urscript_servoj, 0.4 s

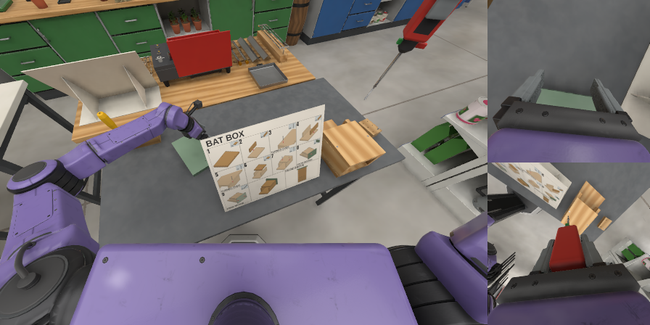R joints 155 25 32 52 78 151 -124, 504 -346 525, -3 -4 -100, 92 -40 -1, 46. L joints 69 51 99 94 65 61 -27, 594 164 59, 33 -41 -85, -78 -62 -1, 90. Torso joints 797. Base. Head 0 60. Camera 117 0 636, 50 0 -87, 0 -100 0
servoj([2.6981, 0.4418, 0.5551, 0.9011, 1.3639, 2.6408, -2.1587]) # right
rq_move(130) # right
servoj([1.1980, 0.8904, 1.7301, 1.6436, 1.1346, 1.0632, -0.4722]) # left
rq_move(11) # left
set_torso([0.797])
set_base([0.000, 0.000, 0.0000])
set_head([-0.0012, 1.0516])

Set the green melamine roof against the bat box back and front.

servoj([2.6991, 0.4392, 0.5527, 0.8987, 1.3635, 2.6445, -2.1630]) # right
rq_move(158) # right
servoj([1.1843, 0.8809, 1.7252, 1.6259, 1.1489, 1.0501, -0.4972]) # left
